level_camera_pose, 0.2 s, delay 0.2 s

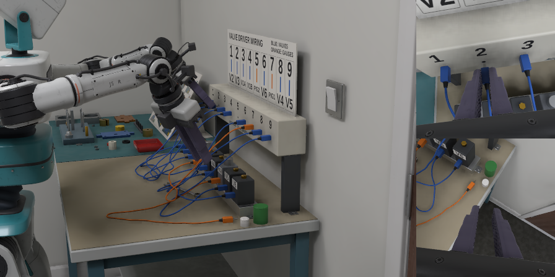R -22 406 1444, 39 86 32, 64 0 -77, 23. L -1 409 2127, 62 76 18, 27 0 -96, 13. Base. Camera 626, 0 24 97, 100 2 0
R495601611539586532564500423023 L500602782562576518527500404013 B500500500

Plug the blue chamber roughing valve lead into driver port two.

L502602783562576518527501404000
